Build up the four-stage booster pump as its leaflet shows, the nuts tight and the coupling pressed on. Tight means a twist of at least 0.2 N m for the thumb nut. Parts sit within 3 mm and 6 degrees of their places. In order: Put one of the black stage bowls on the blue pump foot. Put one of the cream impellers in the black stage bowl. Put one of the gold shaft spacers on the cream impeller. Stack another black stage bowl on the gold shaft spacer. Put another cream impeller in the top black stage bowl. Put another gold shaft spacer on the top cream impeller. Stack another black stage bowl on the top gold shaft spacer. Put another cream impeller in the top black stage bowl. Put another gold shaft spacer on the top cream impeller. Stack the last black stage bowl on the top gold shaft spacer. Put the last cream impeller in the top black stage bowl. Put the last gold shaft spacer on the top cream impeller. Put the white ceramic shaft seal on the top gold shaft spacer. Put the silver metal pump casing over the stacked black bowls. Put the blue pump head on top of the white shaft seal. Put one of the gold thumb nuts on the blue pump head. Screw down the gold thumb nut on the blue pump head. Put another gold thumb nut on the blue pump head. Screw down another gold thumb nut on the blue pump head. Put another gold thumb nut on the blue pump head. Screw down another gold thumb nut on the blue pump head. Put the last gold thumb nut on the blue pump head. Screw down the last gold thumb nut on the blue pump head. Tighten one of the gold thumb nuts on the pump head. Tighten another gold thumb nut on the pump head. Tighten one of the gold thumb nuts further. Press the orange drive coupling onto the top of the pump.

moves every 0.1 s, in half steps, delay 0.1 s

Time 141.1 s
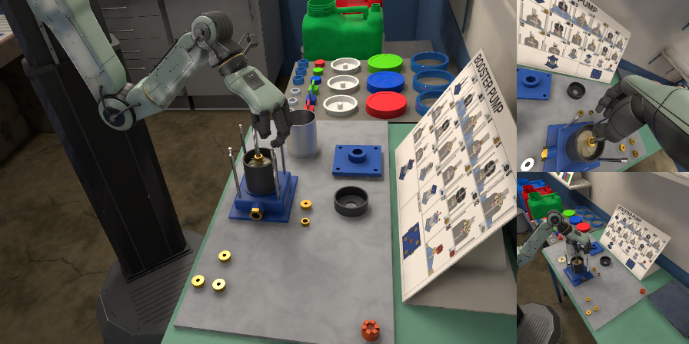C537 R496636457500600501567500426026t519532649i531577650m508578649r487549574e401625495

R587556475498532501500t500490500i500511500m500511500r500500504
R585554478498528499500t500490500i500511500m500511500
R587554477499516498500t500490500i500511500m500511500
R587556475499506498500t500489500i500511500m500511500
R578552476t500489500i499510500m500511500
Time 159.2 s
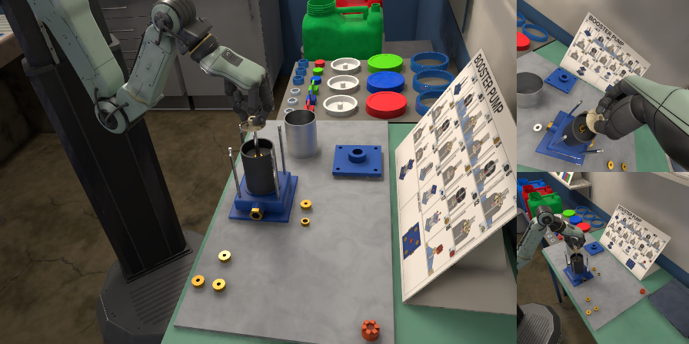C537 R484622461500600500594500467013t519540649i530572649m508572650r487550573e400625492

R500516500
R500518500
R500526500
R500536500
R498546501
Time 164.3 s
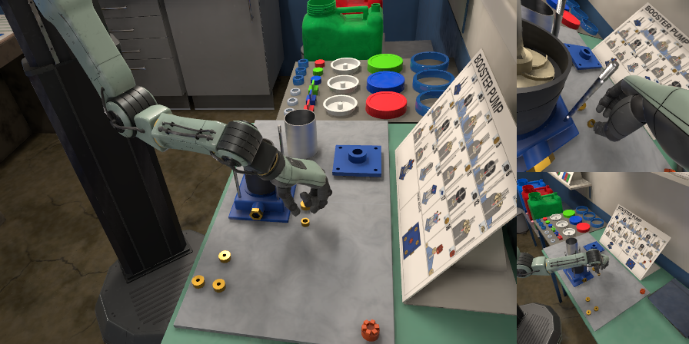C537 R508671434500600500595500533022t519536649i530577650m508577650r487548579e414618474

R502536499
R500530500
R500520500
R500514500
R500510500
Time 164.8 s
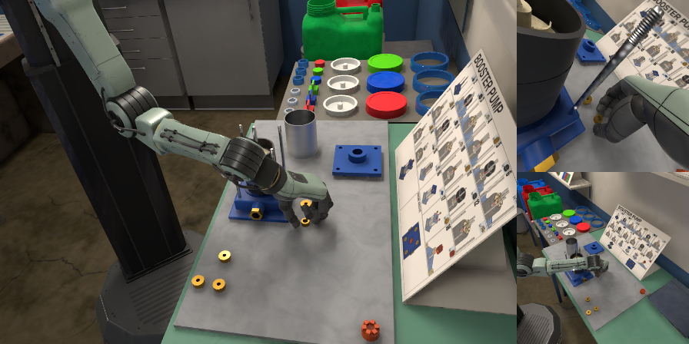C537 R508679434500600500595500532025t519534649i530578650m508578650r487548579e414618473

hold
hold
Rt501502500i500498500m500498500
Rt501505500i500495500m500495500
Rm500495500
Rt500505500i500495500m500494500
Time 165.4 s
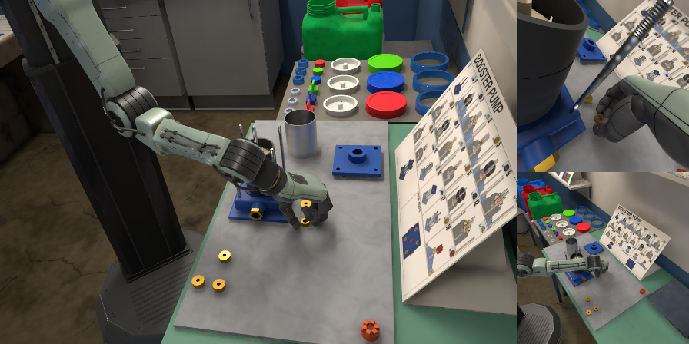C537 R508679434500600500595500532021t519535649i530575650m508575650r487548579e414618473

Rt500506500i500495500m500495500
Rt500506500i500495500
Rt500507500i500497500
Rt501506498m500498499
Rt501510497i499497499m500497499r500500497
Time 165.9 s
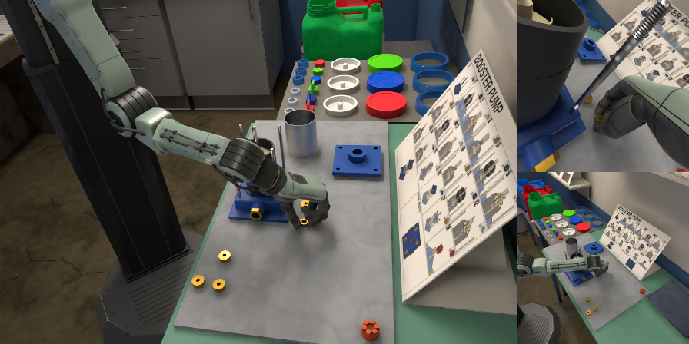C537 R508679434500600500595500532013t519537650i531570650m508569650r487548579e414618473

Rt501507498r500500496
Rt501509498i499495498m500496499
Rr500500497
Rr500500497
Rt501510498r500500497
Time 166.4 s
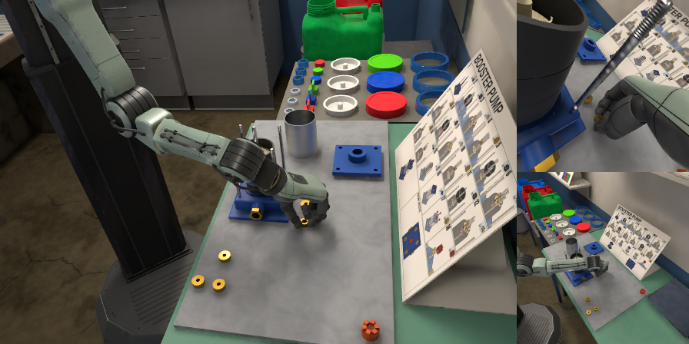C537 R508679434500600500595500532010t519538649i530569650m508567650r487548575e414618473

Rr500501497
hold
Rr500501497
R501500502t500508498i500497499m500498499r500501498
R501486502t500507498
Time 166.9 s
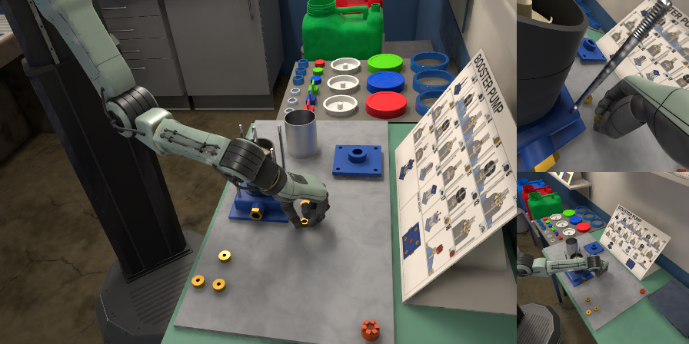C537 R508679434500600500595500532010t519539649i530569650m508567650r487550570e414618473

R500466500r500501501
R500440500500504500500t500506498r500500502
R499420502501508502500
R492406509501508502500
R488400514500508500500r500500501
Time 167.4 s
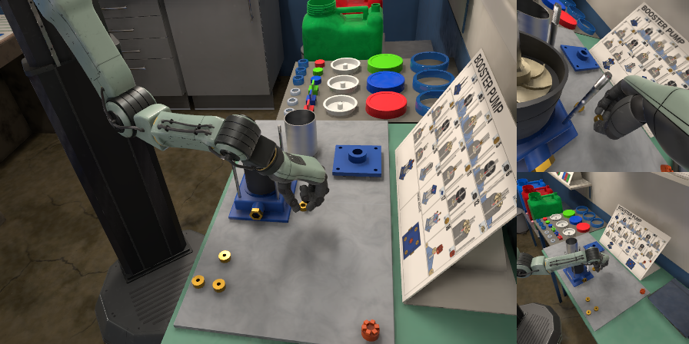C537 R508664435500600500596500529010t519539649i531570650m509568650r487550571e414618474

R479402521500510500500
R473404527501510502500
R470404532502508501500
R469406535502508501500
R466410540501508502500
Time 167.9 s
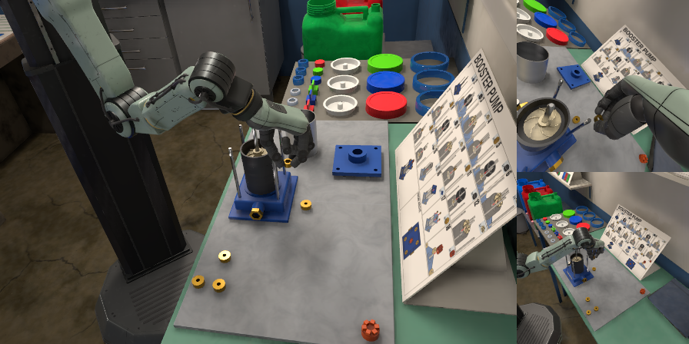C537 R501637442501600500598499520010t519539649i531570650m509568650r487550572e412620477

R460418546501508502500
R453442552501508502500
R448468556503508503500
R453488552503508503500
R463502543501510502500
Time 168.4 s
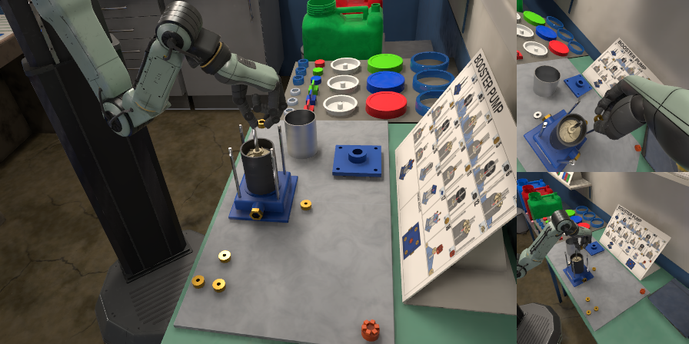C537 R490621454501600499599499513010t519539649i531570650m509568650r487550572e408622481

R475510529501510502500
R488514514502508501500
R495510504
hold
hold
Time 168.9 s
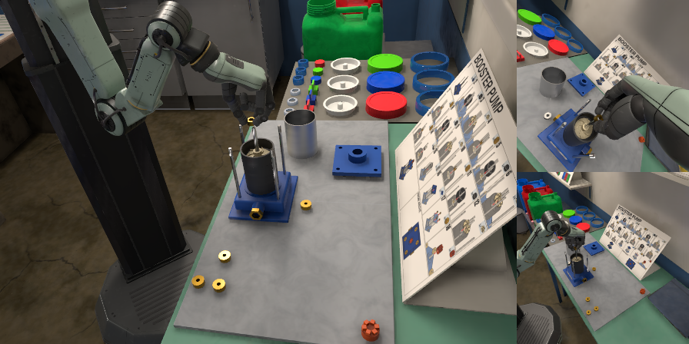C537 R484623461500600500600500505010t519539649i531570650m509568650r487550572e401625487

hold
hold
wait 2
R504502499
R508504498
R506508498
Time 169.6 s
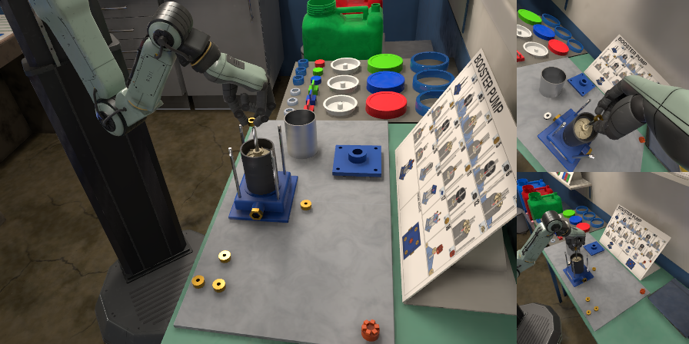C537 R484623460500600500600500505010t519539649i531570650m509568650r487550572e402624487

R502514499
R498518501
R498520501
R500530500
R500540500
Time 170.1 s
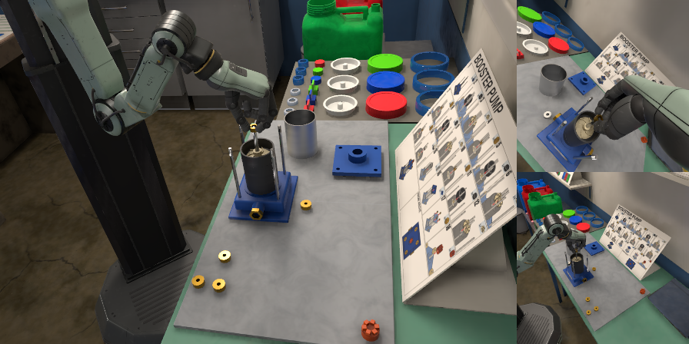C537 R485627460500600500600500505010t519539649i531570650m509568650r487550572e400625489

R500548500
R500550500
R498540501
R498528501
hold
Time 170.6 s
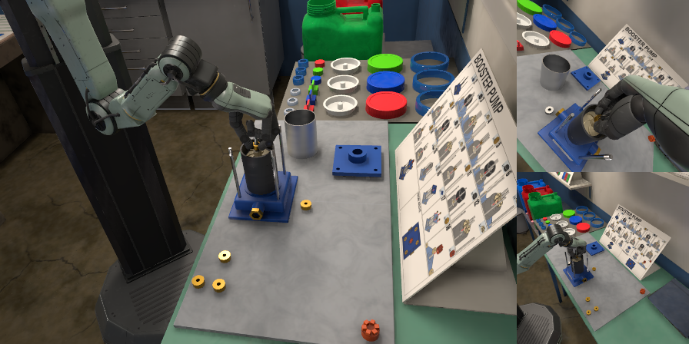C537 R485640460500600501600500505010t519539649i531570650m509568650r487550572e393626493

R500502500
R500500500
hold
Rt501504499
R500498500t500501500i500499500m500499500
R500494500t500499500i500501500m500501500
